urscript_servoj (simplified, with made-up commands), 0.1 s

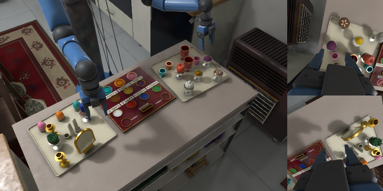R joints 9 27 77 -4 -94 6, 626 -318 193, 17 -9 -98, -28 -96 4, 61. L joints 24 22 80 6 -88 -24, 586 416 164, 26 0 -96, 0 -100 0, 70. Torso joints 760. Base. Camera 1229 -521 1029, -51 38 -77, 62 78 -2
right: servoj([0.1599, 0.4758, 1.3493, -0.0630, -1.6460, 0.1104])
right: rq_move(90)
left: servoj([0.4208, 0.3868, 1.3883, 0.1072, -1.5310, -0.4144])
left: rq_move(65)
set_torso([0.760])
set_base([0.000, 0.000, 0.0000])

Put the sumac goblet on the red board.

right: servoj([0.2545, 0.4895, 1.3138, -0.0542, -1.5833, 0.0730])
left: servoj([0.4373, 0.3944, 1.3470, 0.1303, -1.4604, -0.4357])
set_base([0.000, 0.000, -0.0001])
